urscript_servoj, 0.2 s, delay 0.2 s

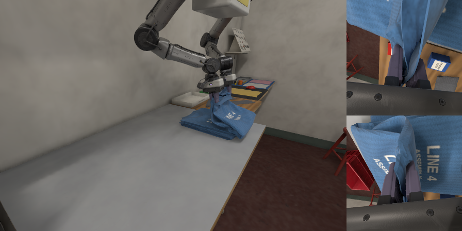R joints -48 13 -36 118 -28 -62 -47, 45 -101 979, 22 1 -97, -97 -1 -22, 9. L joints -46 16 -39 118 -29 -64 138, 43 100 978, 23 0 -97, -97 -1 -23, 9. Torso joints 682. Base. Camera 367 -921 1232, -54 76 -37, 81 58 0
servoj([-0.8418, 0.2325, -0.6236, 2.0605, -0.4908, -1.0847, -0.8240]) # right
rq_move(231) # right
servoj([-0.8029, 0.2794, -0.6884, 2.0548, -0.5043, -1.1192, 2.4161]) # left
rq_move(230) # left
set_torso([0.682])
set_base([0.000, 0.000, 0.0000])

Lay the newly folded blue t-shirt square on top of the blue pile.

servoj([-0.8715, 0.2263, -0.6206, 1.9233, -0.5684, -0.9416, -0.7313]) # right
rq_move(240) # right
servoj([-0.8271, 0.2744, -0.6940, 1.9187, -0.5728, -0.9893, 2.5121]) # left
rq_move(239) # left
set_torso([0.683])
set_base([0.000, 0.000, 0.0002])
